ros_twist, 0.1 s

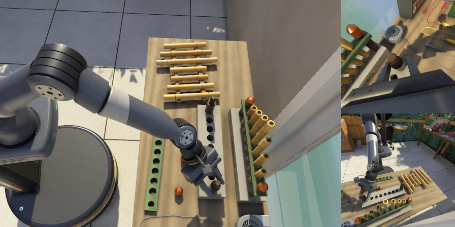R 687 -301 87, 42 -57 -71, -81 -59 -1, 44. Base. Camera 508 -436 903, 9 44 -89, 99 -15 3

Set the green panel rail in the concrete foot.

twist: {linear: {x: -0.081, y: 0.097, z: 0.089}, angular: {x: -0.04, y: 0.01, z: -0.09}}
gripper: {position: 0.044}
cmd_vel: {linear: {x: 0.000, y: 0.000}, angular: {z: 0.00}}
